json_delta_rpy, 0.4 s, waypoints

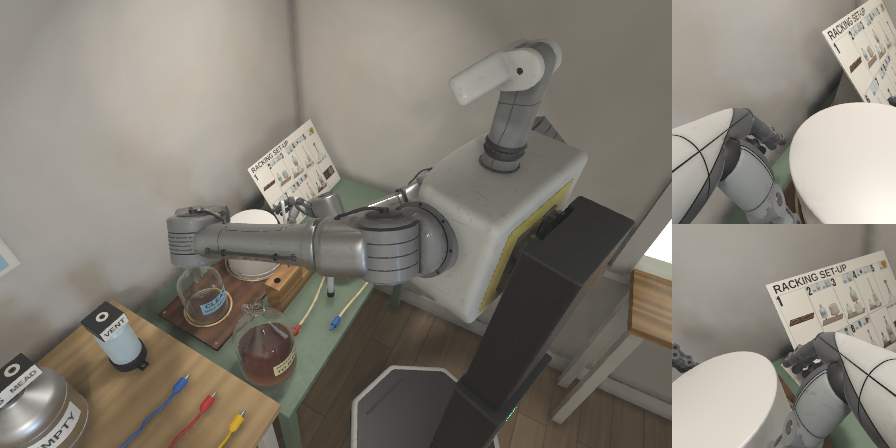R 701 68 164, 33 62 -71, 88 -47 0, 104, tips 9 -10 133, 25 112 135, 6 113 135, -12 113 132. L 775 247 164, -8 -30 -95, -96 27 -1, 104, tips 9 10 133, 25 -109 136, 7 -112 135, -12 -113 131. Base. Camera -186 598 1107, 54 -49 -69, -67 -74 0

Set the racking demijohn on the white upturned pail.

{"right": {"position": {"x": -8.5, "y": -8.5, "z": 27.7}, "rotation": {"roll": 0.5, "pitch": 0.0, "yaw": 0.4}, "grip": 0.99, "thumb": {"thumb_x": -0.4, "thumb_y": 0.7, "thumb_z": 0.1}, "index": {"index_x": -0.1, "index_y": 0.1, "index_z": 0.0}, "middle": {"middle_x": -0.2, "middle_y": -0.1, "middle_z": 0.3}, "ring": {"ring_x": 0.0, "ring_y": 0.1, "ring_z": 0.0}}, "left": {"position": {"x": -6.4, "y": -0.6, "z": 30.9}, "rotation": {"roll": -0.7, "pitch": 0.3, "yaw": 0.2}, "thumb": {"thumb_x": -0.5, "thumb_y": -0.3, "thumb_z": 0.1}, "index": {"index_x": 0.2, "index_y": -3.5, "index_z": -1.2}, "middle": {"middle_x": 0.0, "middle_y": -0.2, "middle_z": 0.0}, "ring": {"ring_x": 0.0, "ring_y": -0.2, "ring_z": 0.0}}, "base": {"forward": 0.0, "left": -0.1, "turn_left": 0.0}}
